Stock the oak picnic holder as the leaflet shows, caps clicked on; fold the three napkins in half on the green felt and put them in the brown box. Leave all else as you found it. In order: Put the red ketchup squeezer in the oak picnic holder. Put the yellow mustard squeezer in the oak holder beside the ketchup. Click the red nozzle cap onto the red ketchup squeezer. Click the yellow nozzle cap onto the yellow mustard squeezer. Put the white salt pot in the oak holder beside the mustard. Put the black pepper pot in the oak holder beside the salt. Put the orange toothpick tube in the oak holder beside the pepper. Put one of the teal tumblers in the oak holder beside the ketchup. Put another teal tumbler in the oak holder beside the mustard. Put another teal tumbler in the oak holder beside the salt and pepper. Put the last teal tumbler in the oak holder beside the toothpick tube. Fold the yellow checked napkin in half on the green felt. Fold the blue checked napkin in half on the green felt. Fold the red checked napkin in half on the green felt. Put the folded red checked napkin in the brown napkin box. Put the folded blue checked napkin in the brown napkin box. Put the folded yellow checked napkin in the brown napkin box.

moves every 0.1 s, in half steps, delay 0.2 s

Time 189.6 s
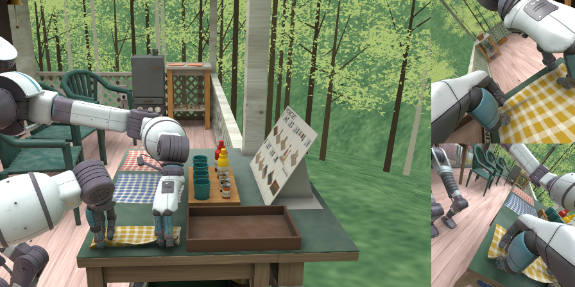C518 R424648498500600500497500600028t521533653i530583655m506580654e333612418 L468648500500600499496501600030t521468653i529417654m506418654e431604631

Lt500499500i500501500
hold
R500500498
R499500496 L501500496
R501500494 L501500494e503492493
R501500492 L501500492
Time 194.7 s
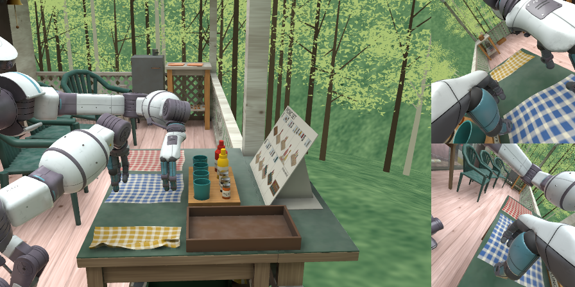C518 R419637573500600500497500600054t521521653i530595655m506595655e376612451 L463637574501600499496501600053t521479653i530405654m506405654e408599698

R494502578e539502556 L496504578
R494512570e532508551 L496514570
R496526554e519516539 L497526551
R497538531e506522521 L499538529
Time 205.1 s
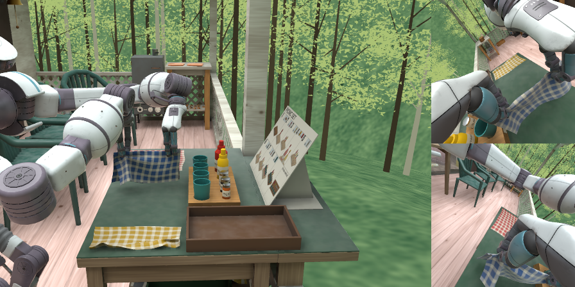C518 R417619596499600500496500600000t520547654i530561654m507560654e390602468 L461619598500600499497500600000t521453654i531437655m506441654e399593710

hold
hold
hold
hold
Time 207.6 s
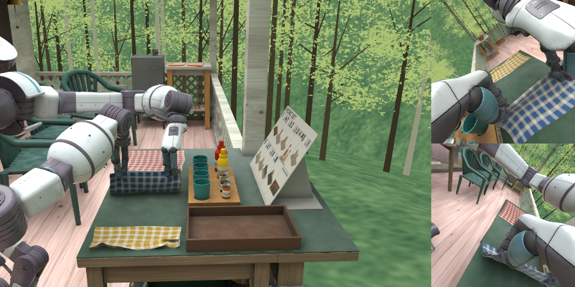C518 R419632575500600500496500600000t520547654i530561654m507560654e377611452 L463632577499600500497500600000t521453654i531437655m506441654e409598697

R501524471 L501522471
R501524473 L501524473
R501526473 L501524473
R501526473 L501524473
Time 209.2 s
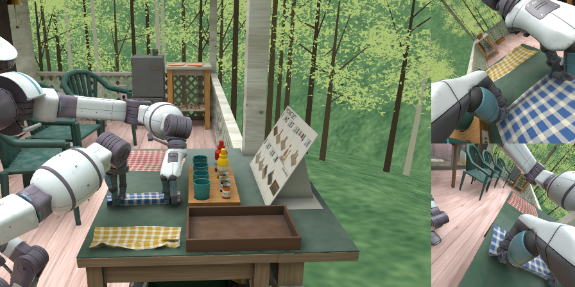C518 R420648558499600500496500600000t520547654i530561654m507560654e364619440 L464649560500600499497501600000t521453654i531437655m506441654e415605685

hold
Rt504527489i498483493m500494496 Lt503471488i498519492m500505496
R500500498t503511495i499499499m499506499 L500500498t501487495i499501499m500493499
Rt501493499i498516501m499518500 Lt500507499i500487500m500485501
Rt501486500i496521500 Lt500515500i500482499m500482501
Rt502482501i498521499m500515500 Lt500519500i500481498m500485500
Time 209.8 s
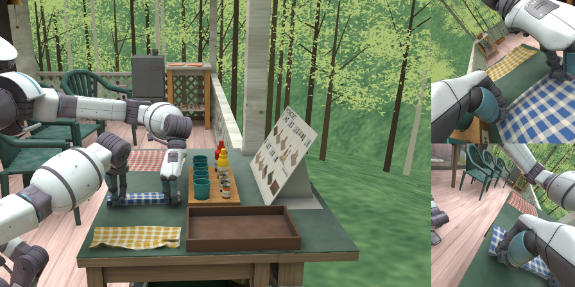C518 R420648557499600500496500600000t519548653i533562655m506564654e364618440 L464649560500600499497501600000t521451653i530434656m506437653e415605685

Rt500490501i499512500m500509501 Lt500510500i500490500m500489500
Rt500497500i499504500m500505500
hold
R500500498i500499500 L502500498i500501500
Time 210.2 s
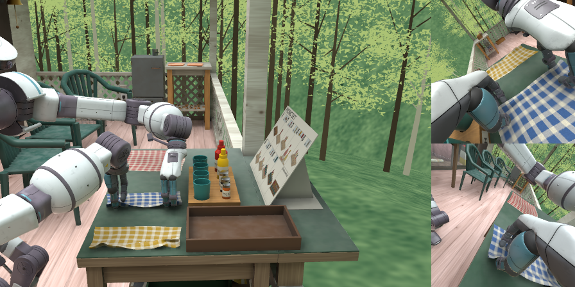C518 R420648557499600500496500600031t521532653i530584654m506582654e364618440 L464649560500600499497501600030t521468653i530416654m506418654e415605685

R501500496 L501500496
R501500494 L501500494
R501500492 L501500494
R501500492 L501500492
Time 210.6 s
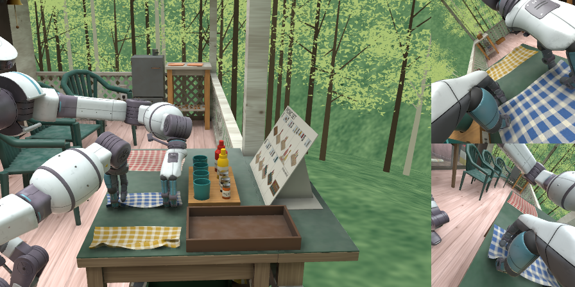C518 R420648557499600500496500600031t521532653i530583654m506583654e363618440 L465649559500600499497501600031t521468653i530417655m506417654e416605684

R501500494 L501500492
R501500492 L501500492
R500500488 L500500490
R501500486 L501500486
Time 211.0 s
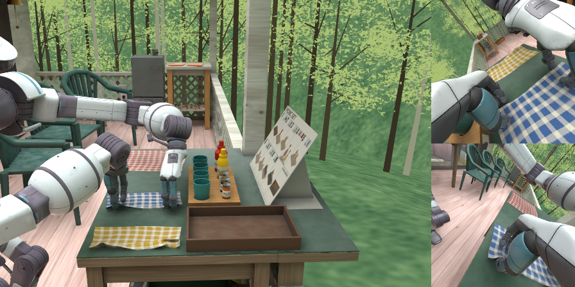C518 R420648555499600500496500600030t521532653i530583654m506583654e362618439 L465649557500600499497501600031t521468653i530417655m506417654e416605683

R501500484e492490489 L501500482
R501500482 L501500482
R501498482 L501498482
R501494484 L501494484
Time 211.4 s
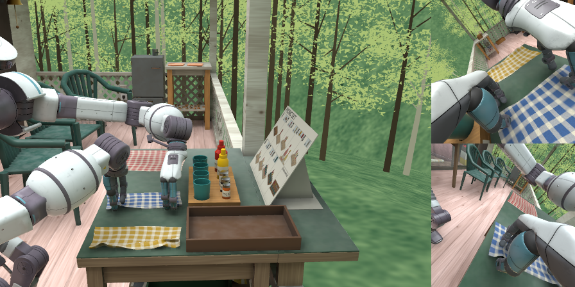C518 R420648552499600500496500600030t521532653i530583654m506583654e360617437 L465649554500600500497500600031t521468653i530417655m506417654e418606680

R502488487 L502488487
R501482492 L501480492
R501474496 L499472496
R502466500 L500468498
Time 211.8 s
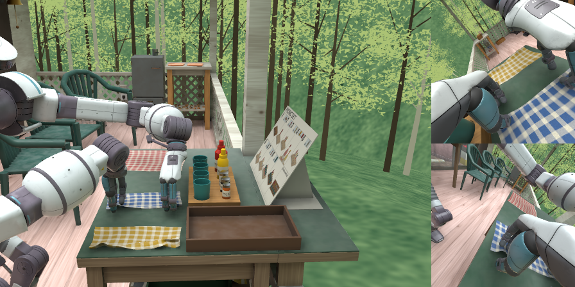C518 R421647549499600500496500600030t521532653i530583654m506583654e359616435 L465647551500600500497500600031t521468653i530417655m506417654e419605678

R500464502 L500466500
R498474502 L500474502e502482502
R500488500
L500498500
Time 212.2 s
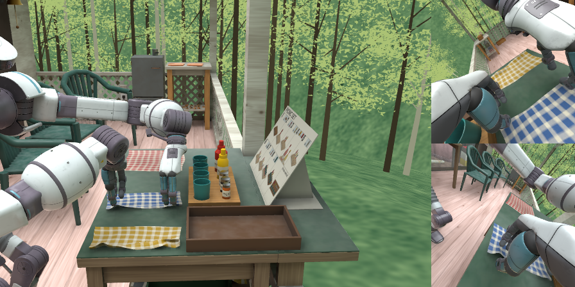C518 R421640549499600500496500600030t521532653i530583654m506583654e360613436 L465640551500600499497501600031t521468653i530417655m506417654e420602677

hold
hold
R499500506t500496500i500504500m500504500 L499500506t500504500i500496500m500496500
R499500514t500493500i500508500m500508500 L499500514t500507500i500493500m500492500
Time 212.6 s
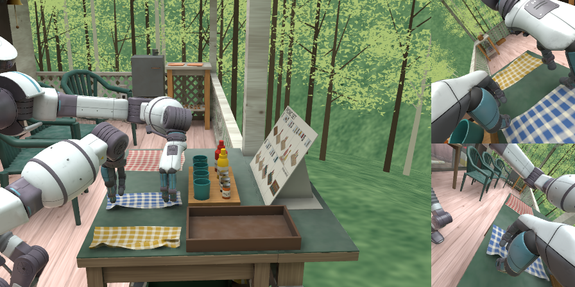C518 R421639549499600500496500600030t521532653i530583654m506583654e361613436 L465639551500600499497501600031t521468653i530417655m506417654e420601677

R498498525t500490500i500510500m500511500 L498500525t500510500i500490500m500490500
R498498533t500492500i500508500 L498500533t500508500i500492500m500492500
R498500543 L498498543
R495500552e531496527 L497498551
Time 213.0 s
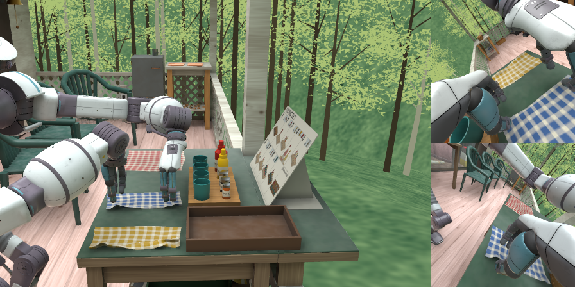C518 R420639552499600500496500600048t521524653i530592654m506593654e363613438 L465639555500600499497501600048t521476653i530408655m506407654e418601681

R495498564 L497498564
R495496574 L495498572e467492555
R494498580 L494498578e462488560
R495498582 L495498584500500502500e460492558
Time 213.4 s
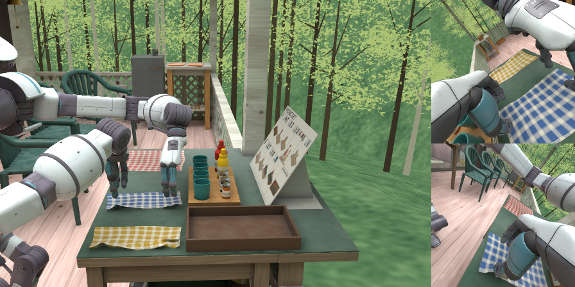C518 R420639564499600500496500600053t521521653i530595654m506595654e371613446 L464639566500600499497501600054t521479653i530405655m506405654e412601692

R493498585 L493498585e458490558
R495498586 L495498584
R495498586 L495498584
R495498584 L495498584
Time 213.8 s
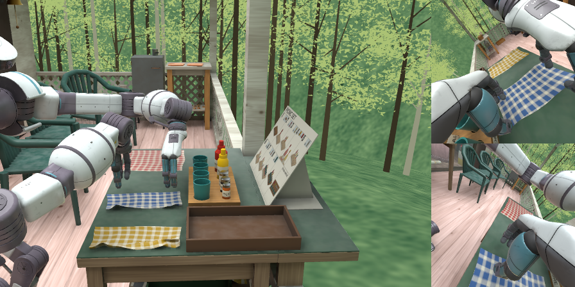C518 R418638583499600500496500600053t521521653i530595654m506595654e382613458 L463638585500600499497501600054t521479653i530405655m506405654e403599705

R493498585e538494564 L495498584
R493498585e539488568 L495498584
R495498586 L495498586
R493500587 L493498587
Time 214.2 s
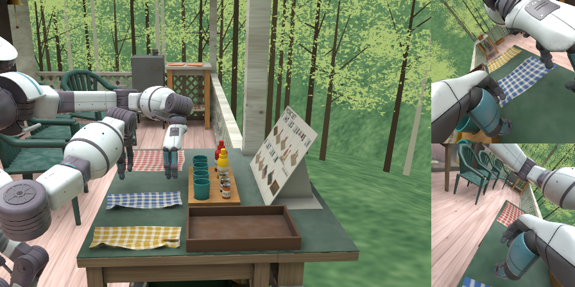C518 R417638601499600500496500600053t521521653i530595654m506595654e390612473 L462638603500600499497501600054t521479653i530405655m506405654e392597716

R495498584 L495498584
R495496584 L495498584e452482537
R495496584 L495498584e453476535
R493498587 L493498585
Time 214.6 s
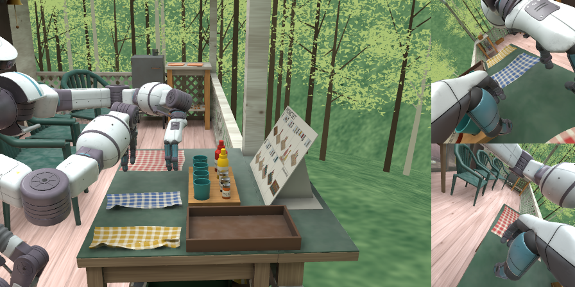C518 R416637620499600500496500600053t521521653i530595654m506595654e397611489 L460637621500600499497501600054t521479653i530405655m506405654e381594725

R493500587e522488575 L493498585
R495498586e523462569 L495498584
R495496584e522438565 L495498584
R493496585e520422565 L495498586
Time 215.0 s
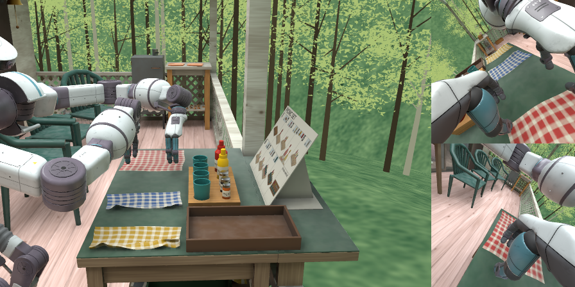C518 R415637639499600500496500600053t521521653i530595654m506595654e402607506 L459637640500600499497501600054t521479653i530405655m506405654e371590732

R493496585e518414564 L495498584
R495500584e511440571 L495500584
R496506578e504474568 L494508578
R496516568 L496518568
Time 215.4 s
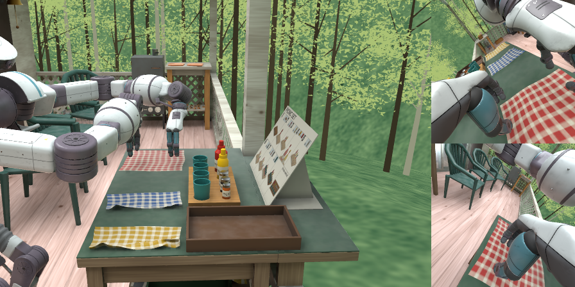C518 R413637657499600499496501600054t521521653i530595654m506595654e406591521 L458636658500600499497501600054t521479653i530405655m506405654e362587736

R498532545 L498534543
R500542522 L500542522
R501542506 L499542506
R500534500 L500534500
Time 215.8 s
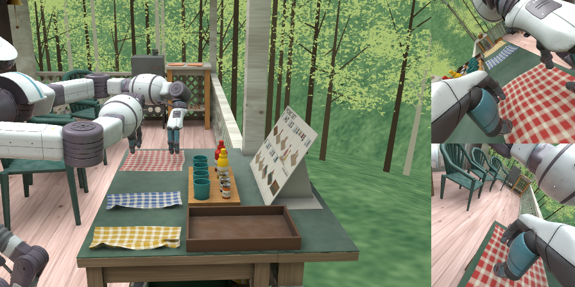C518 R412642670499600499496501600054t521521653i530595654m506595654e405594531 L457642671500600499497501600054t521479653i530405655m506405654e358586738

R500524498 L500522500
R498516498 L498514500
R500508500 L500508500
L500502500
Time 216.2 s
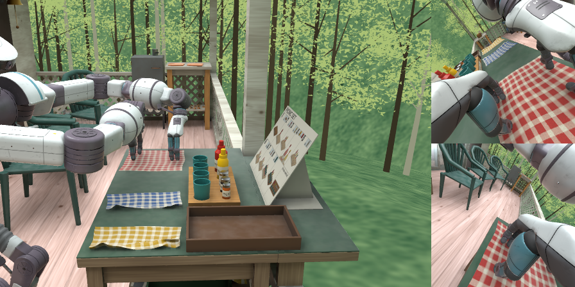C518 R412648670499600500496500600054t521521653i530595654m506595654e405597531 L457648671500600500497500600054t521479653i530405655m506405654e358586738

hold
hold
L500500500
R500502500 L500504500
R500506500 L500506500
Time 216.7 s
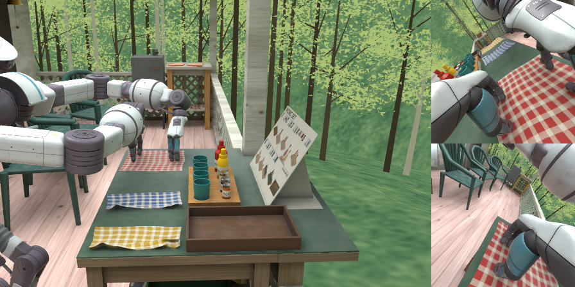C518 R412649670499600500496500600054t521521653i530595654m506595654e405597531 L457649671500600500497500600054t521479653i530405655m506405654e358586738

R500506500 L500506500
R500506500 L500504500
R500506500 L500504500
R500506500 L500504500
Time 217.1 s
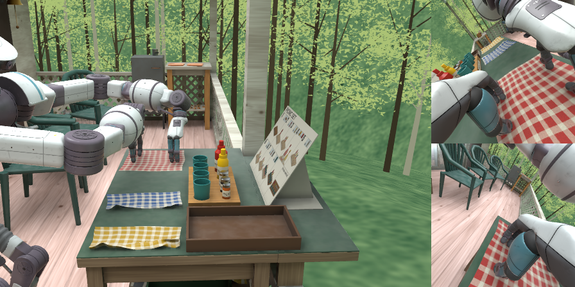C518 R412650670499600500496500600054t521521653i530595654m506595654e405598531 L457650671500600500497500600054t521479653i530405655m506405654e358587738

R500506500 L500506500
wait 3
Li500499500
hold
Rt501499501m500501501
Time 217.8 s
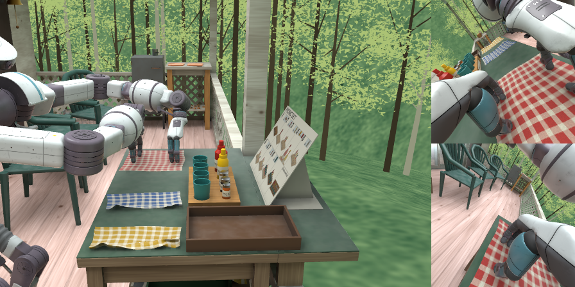C518 R412650670500600500496500600053t521521653i530595654m506595655e405598531 L457650671500600499497501600053t521479653i530405654m506405654e358587738

hold
Rt501504500i500497500m500497500 Lt500497500i500503500m500503500
Rt500506500i500495500m500495500 Lt500495500i500505500m500505500
Rm500495500
Ri500495500m500495500 Lt500496500i500505500m500505500
Rt500506500i500495500m500495500 Lt500496500i500505500m500504500
Ri500495500m500495500 L500508502i500505500m500504500
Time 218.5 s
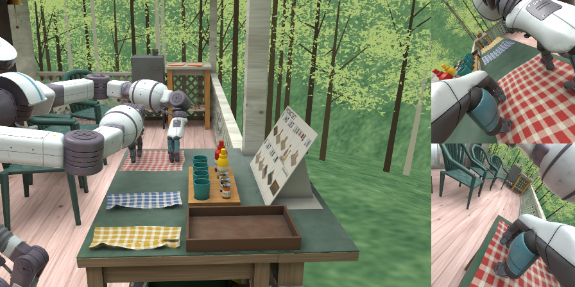C518 R412650670500600500496500600046t521523654i530590654m506590655e405598531 L457650671500600499497501600045t521475653i530408655m506410654e358587738

Rt501502499i500495500m500495500 Lt500496500i500505500m500505500
Ri500495500m500495500 L500506502t500496500i500506500
Ri500495500m500495500 Lt500496500i500506500m500504500
Ri500495500m500495500 Lt500496500i500507499m500504500
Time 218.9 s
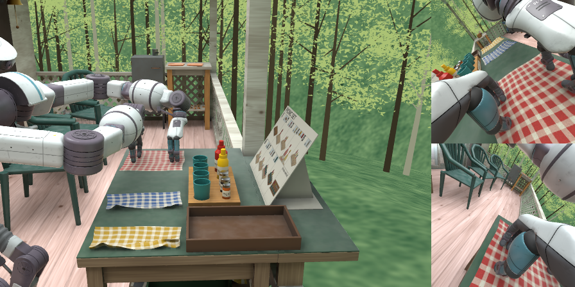C518 R412650670500600500496500600040t521523653i530583655m506583655e405598531 L457650671500600499497501600037t521471653i530411655m506416654e358587738

Ri500495500m500495500 L501508504t500496500i500508499m500504500
Rt500501500i500495500m500495500 Lt500496500m500505500
Ri500495500m500495500 L502506502t500496500i500505500m500505500
Ri500495500m500495500 Lt500496500i500504500m500505500
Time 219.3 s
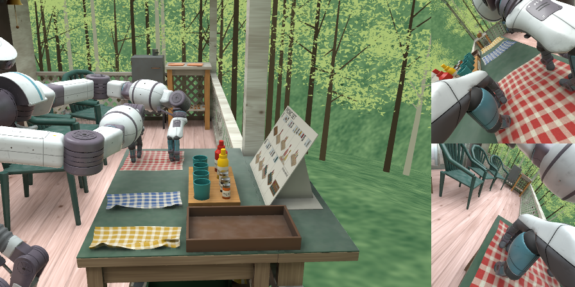C518 R412650670500600500496500600033t521523653i530577655m506578655e405598531 L457650671500600500497500600027t521467653i530419654m506421654e358587738

R502508500i500495500m500495500 Lt500495500i500504500m500505500
Ri500494500m500495500 Lt500495500i500505500m500505500
Ri500494500m500495500 L500506500t500494500i500505500m500505500
R502508498i500493499m500494499 Lt500493499i500505500m500505500
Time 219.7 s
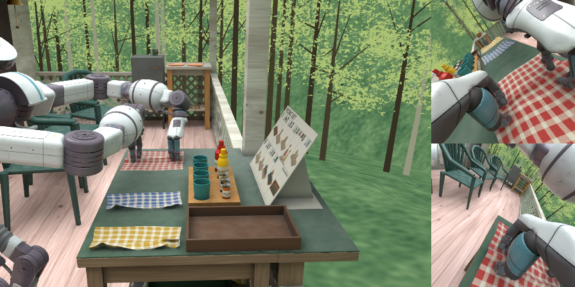C518 R412650670499600500496499600028t521524653i530573655m506572655e405599531 L457650671500600500497500600020t522465654i530423655m506427654e358587738

Ri500492499m500494500 Lt500492499i500505500m500505500
R500506498i500492499m500495500 Lt500493499i500505500m500505500
Ri500494499m500495500 Lt500494500i500505500m500505500
Rt501509499m500499499 Lt500495500i500506500m500505500
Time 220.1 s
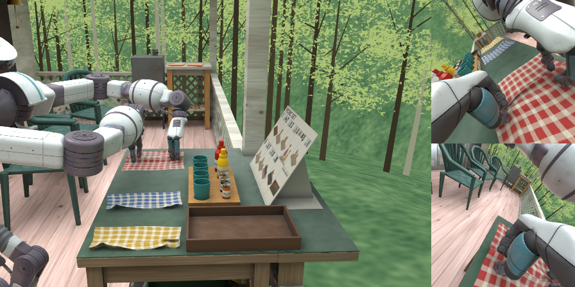C518 R412650670499600501496499600020t521524653i530565655m506565655e405599531 L457650671500600500497500600007t522458653i530429655m506433654e358587738

R502508500t502520497i499490496m501496498 Lt500495500i500506500m500505500
Rt503530493i499484493m501493496 Lt500493499i500507499
Rt502529492i499483492m501491496 L502506502t500497499i500504499m500502499
R500504502t502523493i499486493m500493497 Lt501487496i500509497m500504498
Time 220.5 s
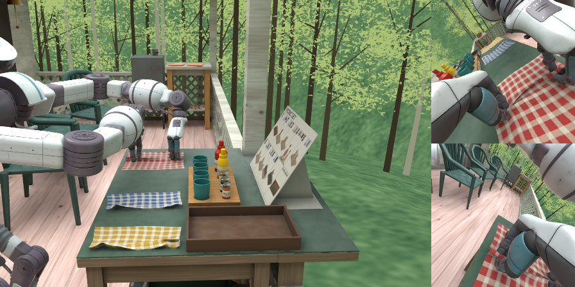C518 R412651670500600500496500600000t522538651i530556652m506559652e405599531 L457650671500600500497500600000t522455654i530435655m506438655e358587738

Rt502523493i498485493m500493498 L500506502t502476491i499516493m501508496
R500506500t502524493 Lt503469487i498521490m501510495
Rt503525492
Li497521491
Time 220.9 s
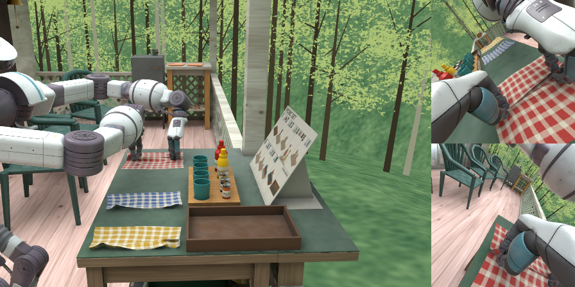C518 R412651670499600500496500600000t522540652i529557653m506556652e405599531 L457650671500600500497500600000t522453653i531436655m506441653e358587738

Rt503525491 Li496520491
hold
hold
L502508502i499521490
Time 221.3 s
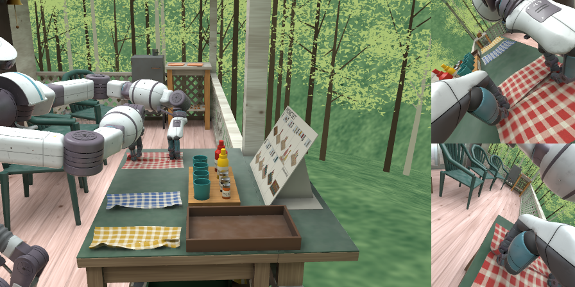C518 R412651670499600500496500600000t522540652i530558653m506555652e405599531 L457650671500600500497500600000t520452653i529436655m506442653e358587738

hold
L502506502
Lt504476490i497515493
hold
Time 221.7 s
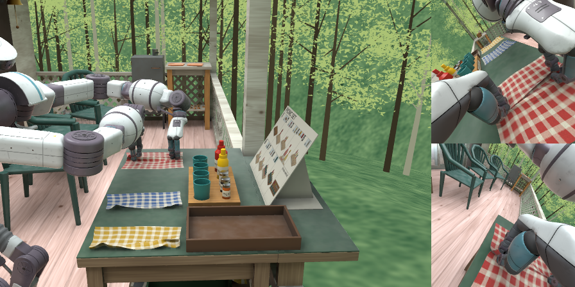C518 R412651670499600500496500600000t522540652i530558653m506555652e405599531 L457650671500600500497500600000t520447651i532441653m506441653e358587738

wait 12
L500500500
hold
L500494502
L500488502
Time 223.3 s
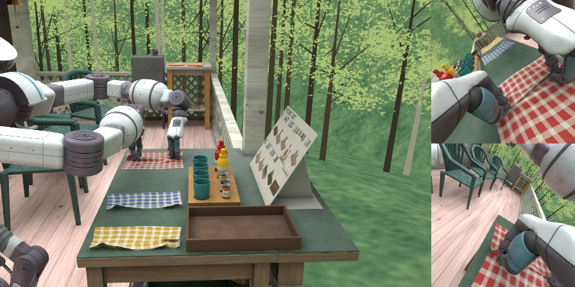C518 R412651670499600500496500600000t522540652i530558653m506555652e405599531 L457649671500600500497500600000t520446651i533440654m506441653e358587738

L500484500498498500500i495517492
L500482500
L500482500m501508496
L500484500
